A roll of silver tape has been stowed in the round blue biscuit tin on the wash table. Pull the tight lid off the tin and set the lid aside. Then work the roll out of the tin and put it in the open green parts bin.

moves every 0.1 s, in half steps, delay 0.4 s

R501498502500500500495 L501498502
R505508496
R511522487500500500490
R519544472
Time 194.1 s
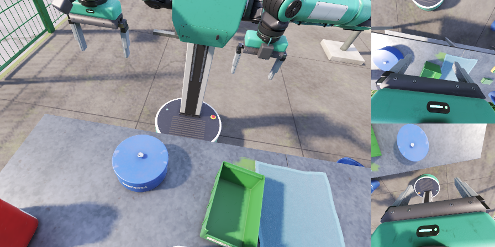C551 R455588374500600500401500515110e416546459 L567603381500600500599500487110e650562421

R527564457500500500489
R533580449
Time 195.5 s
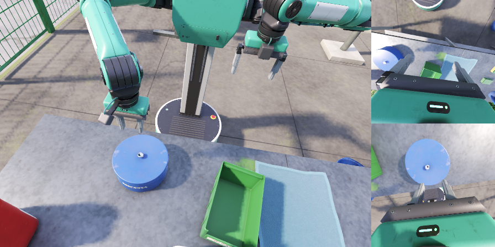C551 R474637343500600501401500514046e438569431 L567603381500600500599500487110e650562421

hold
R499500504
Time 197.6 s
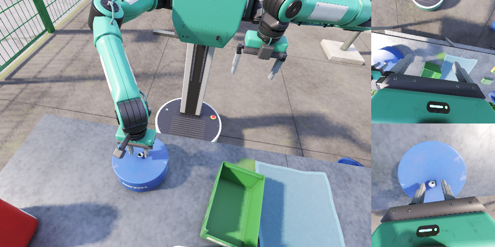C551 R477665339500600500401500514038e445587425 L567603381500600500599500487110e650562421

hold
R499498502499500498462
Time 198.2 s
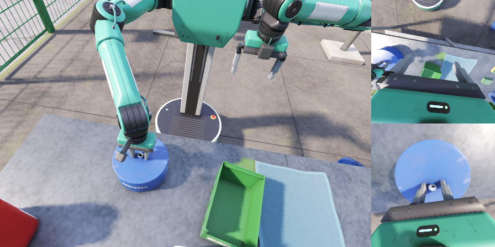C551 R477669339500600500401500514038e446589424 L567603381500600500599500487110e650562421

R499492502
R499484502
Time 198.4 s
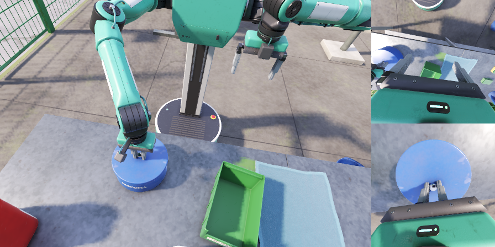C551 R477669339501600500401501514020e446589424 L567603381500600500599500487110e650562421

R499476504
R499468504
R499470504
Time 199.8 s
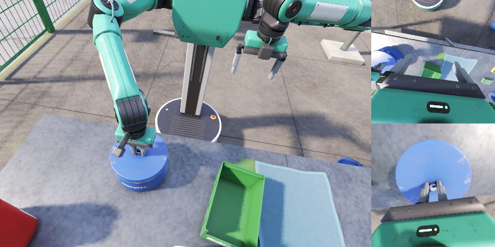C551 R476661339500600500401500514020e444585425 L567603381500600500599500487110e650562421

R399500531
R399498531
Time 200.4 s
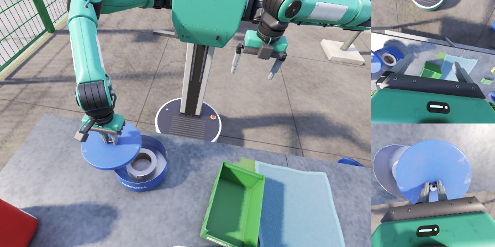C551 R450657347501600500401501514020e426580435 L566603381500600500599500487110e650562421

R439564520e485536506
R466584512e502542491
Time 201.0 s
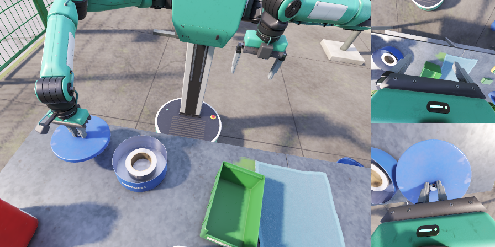C551 R421665355501600500401501514020e411585445 L566603382500600500599500487110e650562421

R501524504
R503518503
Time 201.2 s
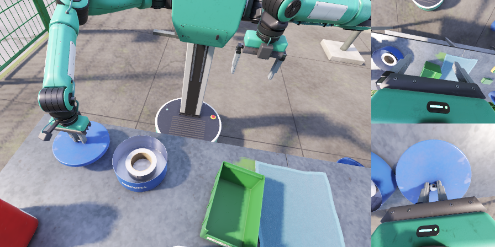C551 R419675355500600500401500514020e412590444 L566603381500600500599500487110e650562421

R502506501
hold
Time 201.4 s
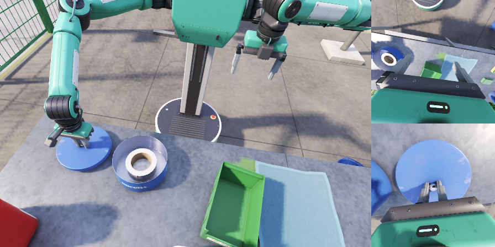C551 R419683355500600500401500514020e412594443 L566603381500600500599500487110e650562421

R501502502
hold
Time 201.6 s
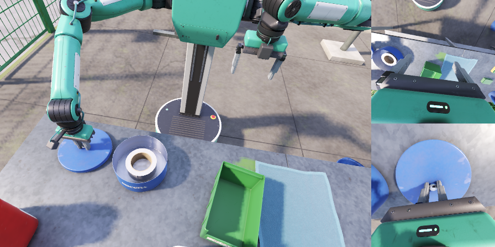C551 R419686356500600500401500514020e413596443 L566603381500600500599500487110e650562421

R501498502
hold
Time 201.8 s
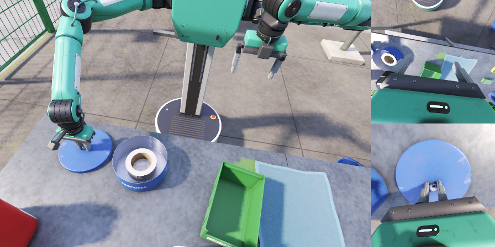C551 R419686356500600500401500514020e413596443 L566603382500600500599500487110e650562421

hold
hold
R501496504
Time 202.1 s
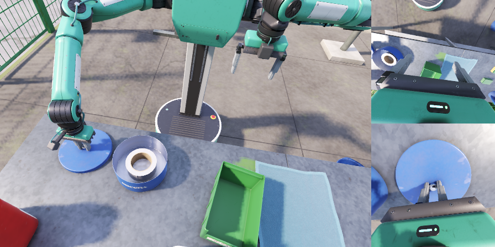C551 R420686356500600500401500514020e413596443 L566603382500600500599500487110e650562421

hold
R501496502
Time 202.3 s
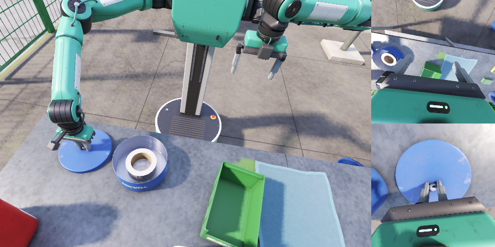C551 R420686356500600500401500514020e413596443 L566603381500600500599500487110e650562421

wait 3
R503498503500500500525 L489506499501494502500
L476514495503486503492
R501498502 L459526489506478505500
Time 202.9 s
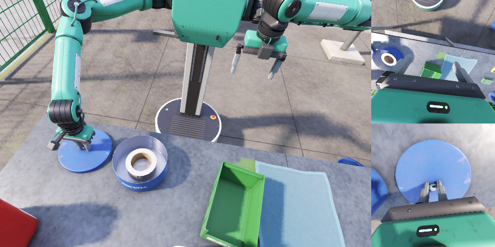C551 R419686355500600500401500514020e413596443 L566603381500600500599500487110e650562421

R499496502500500500503 L446536484508472506486
R501486502 L439540482509468508500
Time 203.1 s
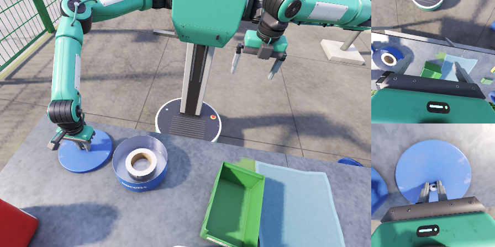C551 R419686356500600500401500514020e413596443 L566603381500600500599500487110e650562421

R501470502500500500506 L434542482509464508494
R501444504 L434542482509464508500e449516473
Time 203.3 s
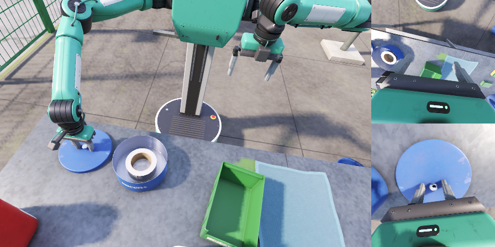C551 R420686356500600500401500514045e413596443 L563605380498600502600502494102e648562419

R500422508500500500507 L434542482509464508495
R498408515 L434540482507464508500
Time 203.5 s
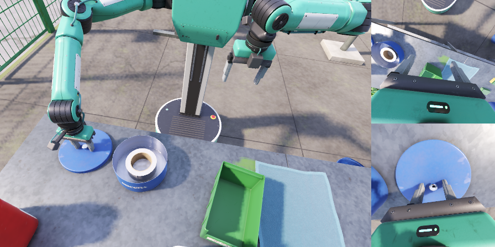C551 R420686356500600500401500514048e413596443 L556610378496600505600504505096e644564417

R495406526500500500503 L434542482507464508494
R490410538 L434540480507466508500
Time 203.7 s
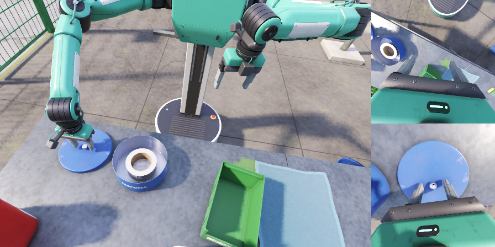C551 R419683355500600500401500514054e412595443 L549614376492599507598506518090e639566413

R487416549500500500503e469452544 L434540480509466510494
R486422560 L434540482509464510500
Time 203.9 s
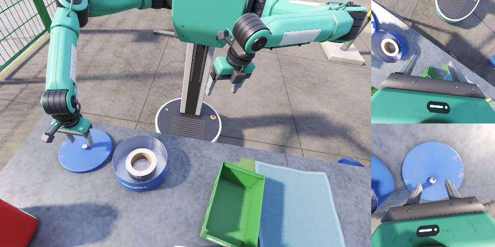C551 R419674356500600500401500514061e411591445 L542619373488599509595508532085e633567411

R485426565 L436542481509464508494
R485432565 L434542480509464508500
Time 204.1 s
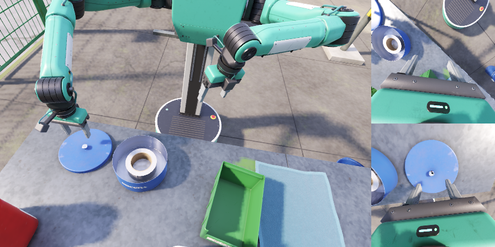C551 R418664359500600500401500514064e408585448 L535624371484598510589510544079e628570408

R485440556502500499503 L434540480507464508494
R489456543 L436542479507464508500e443524489
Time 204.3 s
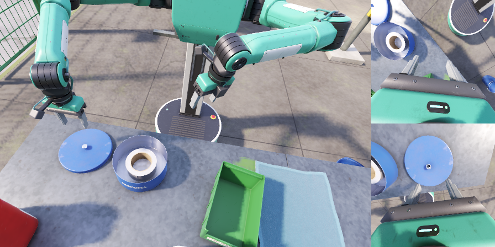C551 R417656364500600499401500514067e404580454 L528628369480597512583510555073e623573406

R494470529 L437542477509464508494e441526492
R501484516 L437540477509464508500
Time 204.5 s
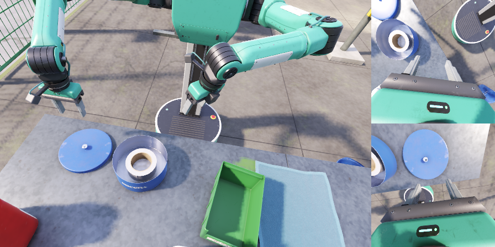C551 R415648371500600499401500514067e399576461 L520633366476596512574510566067e618576405

L437540477507466508494
L438540478507466508500
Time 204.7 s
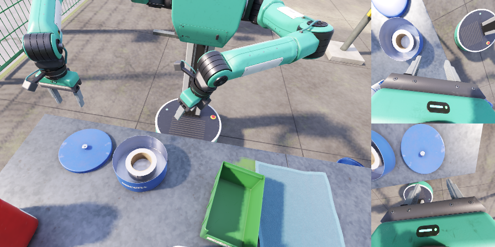C551 R413642377500600500401500514070e396573467 L513637364472595511564510576061e612579403

R502498501 L440540480509464508495
L441544482509464508500
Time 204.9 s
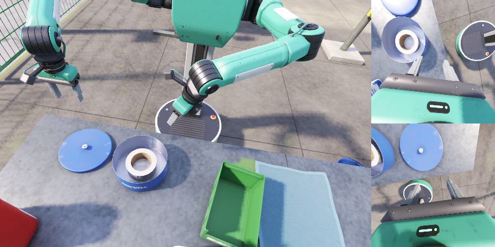C551 R412640379500600500401500514070e394572470 L506642361468594510553509584055e606581402

L440546480507464508496
L437552477507466508500
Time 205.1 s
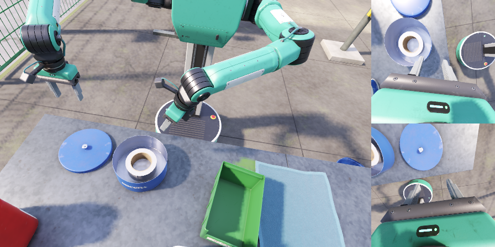C551 R413640379500600500401500514070e394572471 L499646358464593509542508590049e600585402

L438554478507468508500
L452544485506476507500
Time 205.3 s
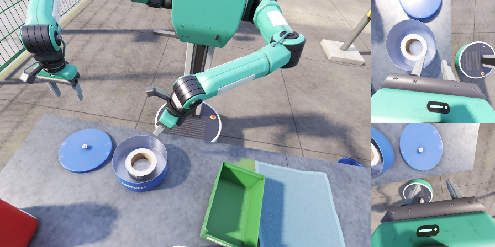C551 R413640379500600500401500514070e394572471 L492651356460592507529505595044e594588402

L470528490503484503500
R503496503 L489512497501492502500
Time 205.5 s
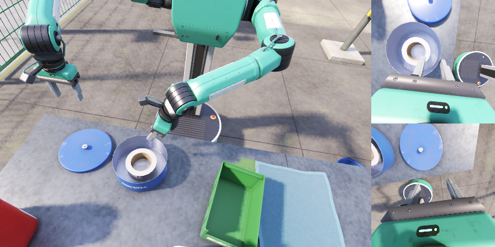C551 R413640379500600500401500514070e394572471 L485657354457590504516503599040e589592402

L501502502499496502497
L505496503498500501497
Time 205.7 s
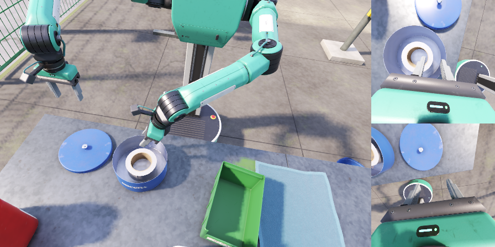C551 R413640379500600500401500514070e394572470 L479663351454589502505501600040e581597403

hold
L501498502
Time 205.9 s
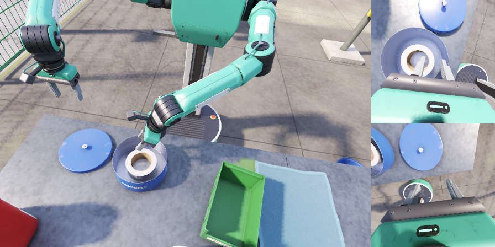C551 R412640379501600500401500514070e394572470 L476665350454589501501500600040e577600404

hold
L503498503
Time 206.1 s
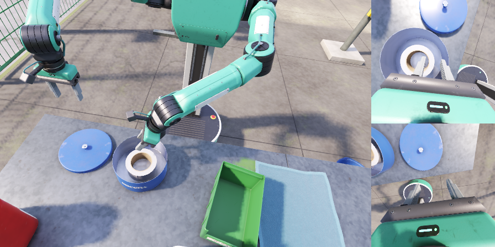C551 R413640379500600500401500514070e394572471 L476666350453588500500500600037e577600404

hold
hold
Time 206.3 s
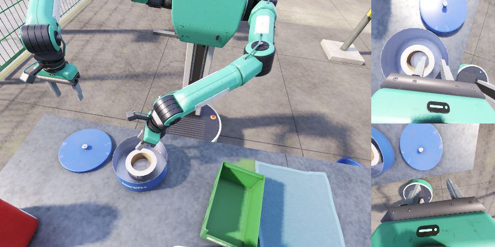C551 R413640379500600500401500514070e394572471 L476665350453588500500500600037e577600404

hold
hold
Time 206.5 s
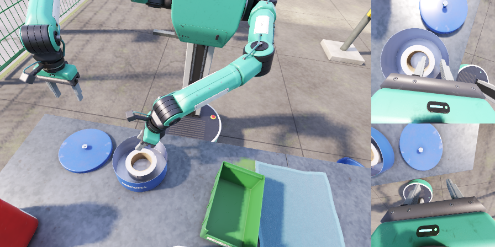C551 R412640379501600500401501514070e394572471 L476666350453588500500500600037e576600404

R504498501 L503496503
L506494505
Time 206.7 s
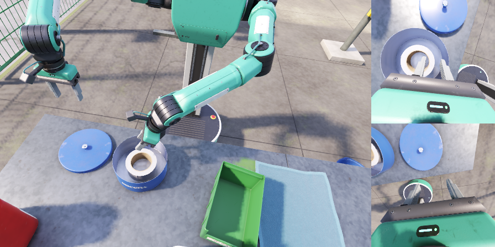C551 R413640379501600500401500514070e394572471 L476665350453588500500500600037e576600404

R505496503
R505496503
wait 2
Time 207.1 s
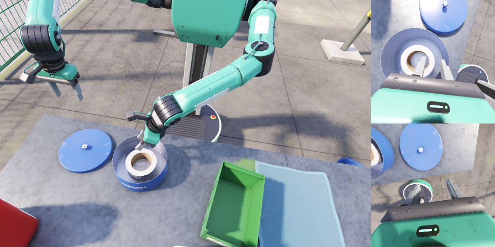C551 R413640379501600500401500514070e394572470 L476665350453588500500500600037e576600404

L505512503
L509526502501500502500
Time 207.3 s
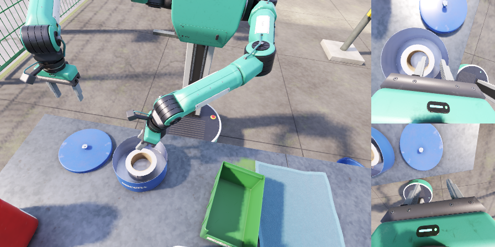C551 R413640379501600500401500514070e394572470 L476665350453588500500500600037e577600404

L508544500
L506556500
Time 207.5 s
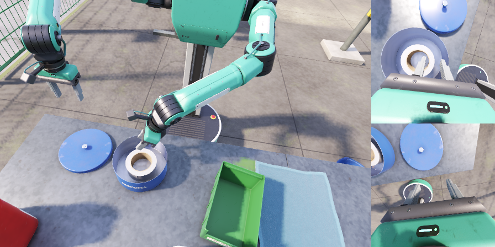C551 R413640379500600500401500514070e394572470 L476665350453588500500500600037e577600404

L505558503
L503550503
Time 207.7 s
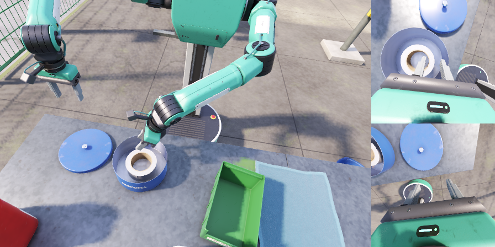C551 R413640379501600500401500514070e394572470 L476666350453588500500500600037e577601404

L503538503500498500500
L502524501
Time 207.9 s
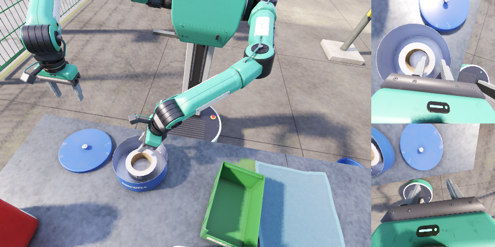C551 R413640379501600500401500514070e394572470 L477670350453588500500500600037e577603404

L503512503
L503502503
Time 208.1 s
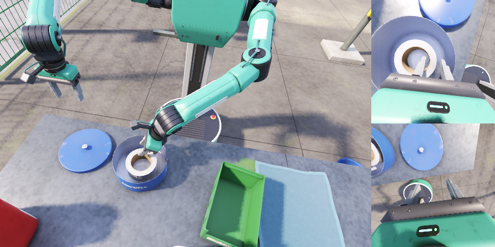C551 R413640379500600500401500514070e394572470 L477677350453588500501500600037e576608405

hold
L502496501500500500463
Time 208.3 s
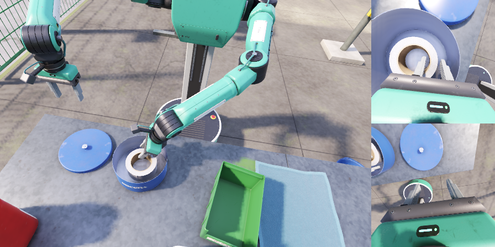C551 R413640379501600500401500514070e394572470 L477682350453588500500500600037e575610405

hold
L503496503
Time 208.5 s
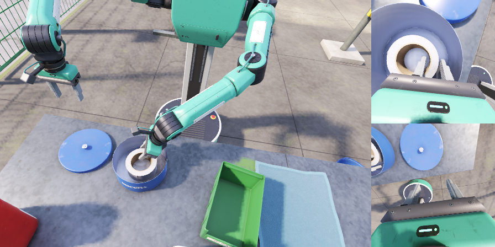C551 R413640379501600500401500514070e394572470 L477684350453588500500500600037e575612406

hold
hold
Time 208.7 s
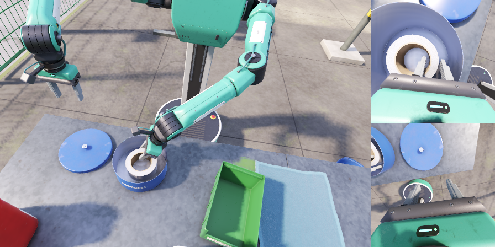C551 R413640379501600500401500514070e394572470 L477684350453588500500500600037e575612406

hold
L503480503
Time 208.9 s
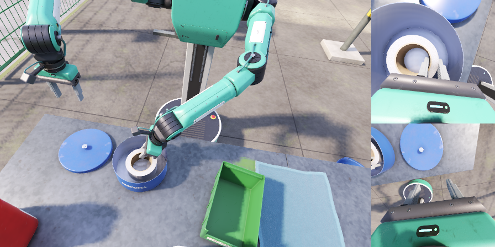C551 R413640379501600500401500514070e394572470 L477684350453588500500500600022e575612406

L503458503
L502428501
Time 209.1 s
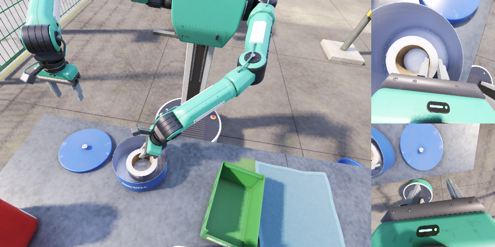C551 R413640379501600500401500514070e394572470 L477684350453588500500500600021e575612406

L505408503
L506394500
L510392499e509440495
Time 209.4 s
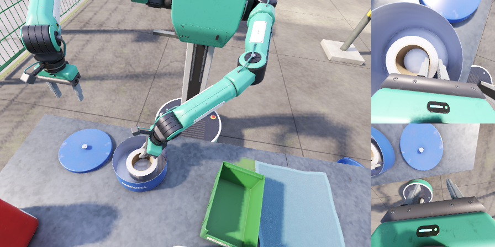C551 R413640379501600500401500514070e394572470 L477683350453588501500499600021e575611406

L524396489498500501500e513444496
L541406478498496501500e526450497
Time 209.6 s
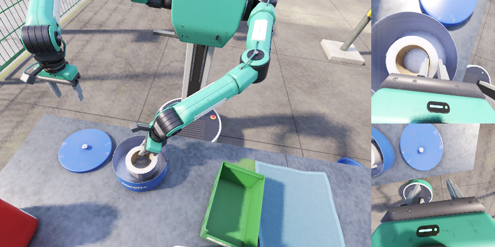C551 R413640379501600500401500514070e394572470 L477676350453588501500499600021e576607405

L563430465500486500500
L577448451500474500500
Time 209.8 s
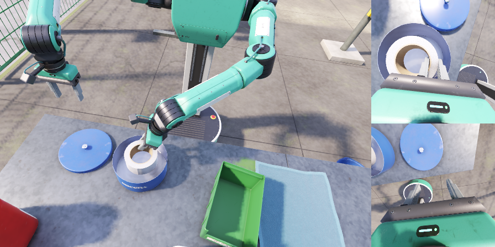C551 R413640379501600500401500514070e394572470 L478666350453588500500499600021e579601404

L588470445500470500500
L592486444498472501500
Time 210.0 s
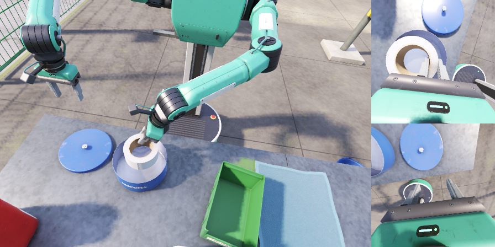C551 R413640379501600500401501514070e394572470 L479654348453588500499500600021e581594403

L592496444498474501500
L594498442500474500500
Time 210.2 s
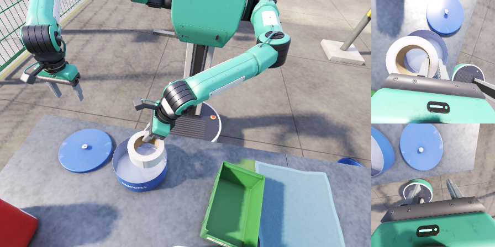C551 R413640379501600500401501514070e394572470 L485647345453588498495500600021e586589403

L594498444500474500500
L594498444498474501500
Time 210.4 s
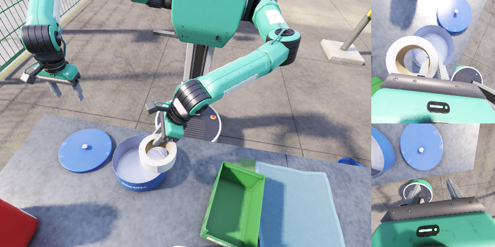C551 R413640379501600500401500514070e394572470 L494644339454588493484499599021e592586402

L594498444498474501500
L594502444499476498500
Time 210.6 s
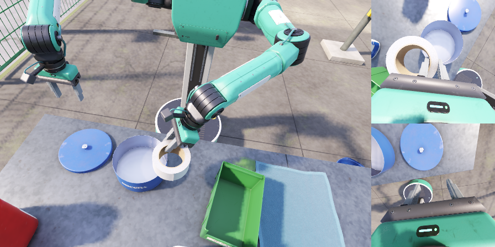C551 R413640379500600500401500514070e394572470 L504643332454588488474500597021e599586402

L592508444499482498500
L590510445498488499500
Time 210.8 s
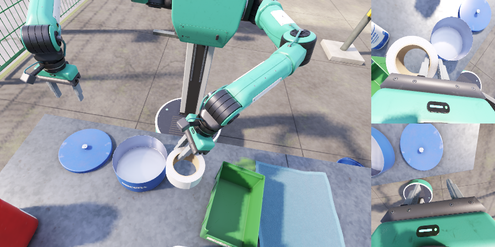C551 R413640379501600500401500514070e394572470 L514644326456588484465499594021e604586402

L586512450
L579514456
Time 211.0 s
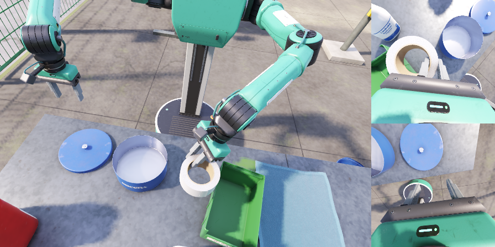C551 R413640379501600500401500514070e394572470 L524644320457588480456499590021e609586402

L561512468
L540506480
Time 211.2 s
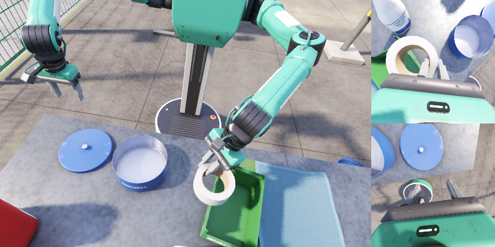C551 R413640379500600500401500514070e394572470 L533645314459588477450499587021e611587402

L519500493
hold
